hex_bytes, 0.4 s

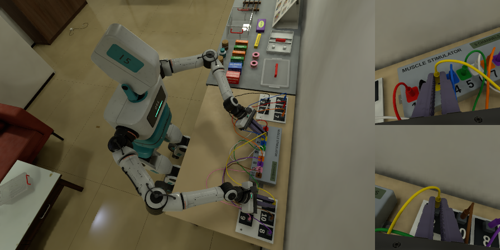R 217 1063 173, 76 64 -10, -13 0 -99, 11. L 243 1042 528, 65 64 -42, -54 0 -84, 11. Base. Camera 1129, -15 85 51, 99 17 0

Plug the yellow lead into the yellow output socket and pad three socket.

70D80389A7FC7A87FBFFF71D7F689C8187A17F4FF3800800800
